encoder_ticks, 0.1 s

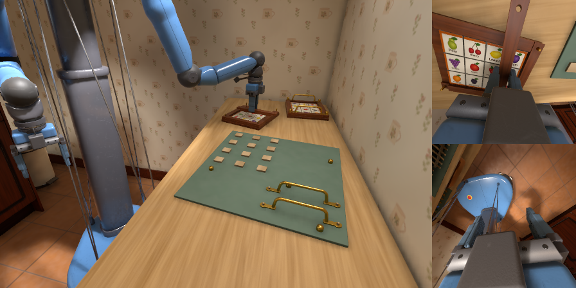R joints -4 -47 136 0 -90 4, 159 -210 855, 0 0 -100, 0 -100 0, 94. L joints 75 14 91 1 -105 -55, 194 642 873, 1 0 -100, 34 -94 1, 23. Torso joints 730. Base. Camera 945 -206 1233, -69 57 -44, 63 77 0
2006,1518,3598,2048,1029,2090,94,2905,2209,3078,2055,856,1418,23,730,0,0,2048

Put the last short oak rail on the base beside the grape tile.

2006,1518,3597,2048,1029,2090,94,2965,2291,2958,2052,898,1345,13,730,0,0,2048
